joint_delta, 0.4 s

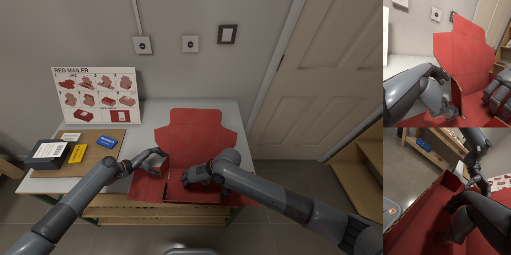R joints 16 38 -55 109 54 -53 -33, 395 -19 818, 0 0 -100, 8 100 0, 55, tips 16 10 123, 27 81 124, 6 81 124, -16 82 121. L joints -2 36 -22 95 102 -35 -22, 486 128 843, -4 -80 -60, -96 20 -20, 70, tips 16 -3 123, 27 -89 125, 6 -89 125, -16 -89 121. Torso joints 765. Base. Head 0 50. Camera 125 0 1516, 65 0 -76, 0 -100 0

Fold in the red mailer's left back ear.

R496499497489500506494498t501503500i500501500m500500500r500500500 L495495475517479540595489t501490501i500505500m500503500r501506500 B500500500 E500500
